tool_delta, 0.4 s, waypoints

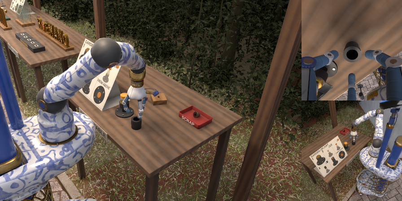R -48 743 1081, -1 100 1, -63 0 -78, 66, tips 0 -41 147, 35 20 146, -36 21 147. Base. Camera 838, 1 53 85, 100 -3 0

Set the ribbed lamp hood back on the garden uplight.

R500500549500500500501t500499500i500500500m500500500 B500500500
